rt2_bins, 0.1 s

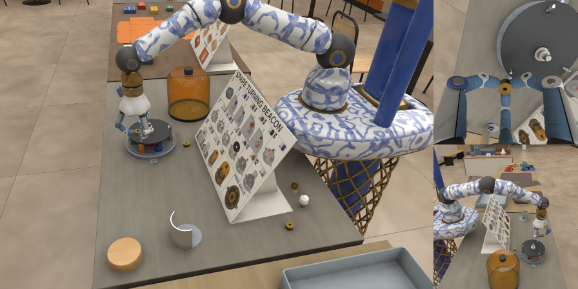R 662 -51 99, 0 1 -100, -100 4 0, 19, tips 0 -19 132, 15 8 132, -15 8 132. Base. Camera 635 848 722, -20 -77 -60, -97 23 4

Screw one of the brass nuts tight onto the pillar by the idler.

0 127 125 126 128 128 130 247 128 128 128 128 128 128 128 128 128 128 128 128
